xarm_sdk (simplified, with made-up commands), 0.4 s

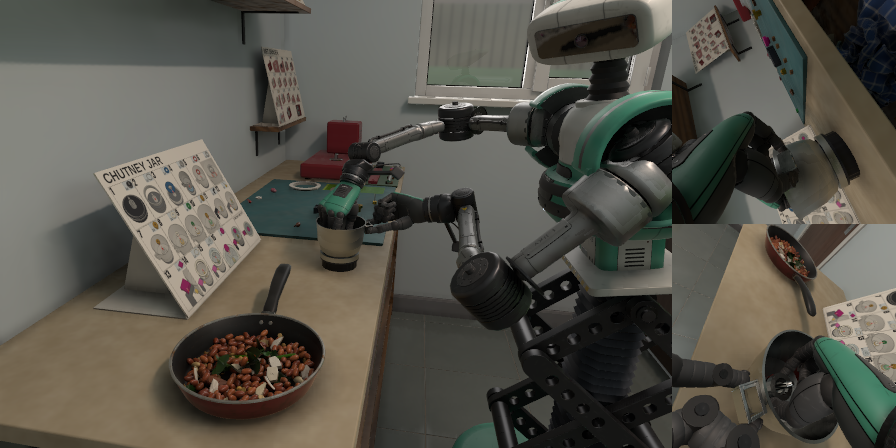R 547 -73 859, 5 -4 -100, 38 92 -1, 17, tips 15 25 124, 15 70 125, 7 44 63, -10 41 57, -22 41 51. L 482 -99 892, 87 40 -30, -42 91 0, 12, tips 15 -28 124, 15 -65 125, 7 -45 63, -10 -43 56, -22 -41 51. Base. Camera 394 934 1244, 15 -94 -32, -99 -17 3
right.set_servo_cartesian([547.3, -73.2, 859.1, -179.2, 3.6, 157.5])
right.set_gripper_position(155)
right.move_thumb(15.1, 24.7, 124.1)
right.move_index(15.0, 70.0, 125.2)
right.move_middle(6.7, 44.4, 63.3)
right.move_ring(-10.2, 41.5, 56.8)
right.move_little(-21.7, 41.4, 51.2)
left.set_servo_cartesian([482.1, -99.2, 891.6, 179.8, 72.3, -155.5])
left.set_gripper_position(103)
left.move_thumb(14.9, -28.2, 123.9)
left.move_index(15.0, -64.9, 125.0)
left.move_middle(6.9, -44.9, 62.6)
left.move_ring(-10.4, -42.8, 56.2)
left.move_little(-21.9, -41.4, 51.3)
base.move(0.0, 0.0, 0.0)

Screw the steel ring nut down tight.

right.set_servo_cartesian([546.9, -74.7, 855.6, -179.2, 3.8, 119.9])
right.set_gripper_position(24)
right.move_thumb(17.3, 41.6, 120.1)
right.move_index(17.3, 52.2, 120.4)
right.move_middle(6.6, 45.4, 62.3)
right.move_ring(-10.4, 41.7, 56.7)
right.move_little(-21.3, 41.4, 51.0)
left.set_servo_cartesian([482.4, -99.0, 891.8, 179.9, 72.3, -155.3])
left.set_gripper_position(0)
left.move_thumb(20.4, -64.2, 107.9)
left.move_index(21.7, -30.3, 108.5)
left.move_middle(6.9, -44.4, 62.9)
left.move_ring(-10.6, -43.1, 56.1)
left.move_little(-21.5, -41.4, 51.3)
